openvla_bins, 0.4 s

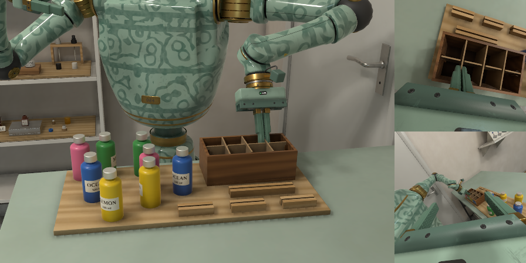R -290 -300 1120, 95 26 -16, -28 53 -80, 110. L 155 20 1123, 7 99 -12, -99 5 -16, 2. Base. Camera 1370, 1 -93 -38

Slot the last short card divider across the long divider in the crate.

128 128 128 128 128 128 255 128 128 128 128 128 128 37 128 128 128
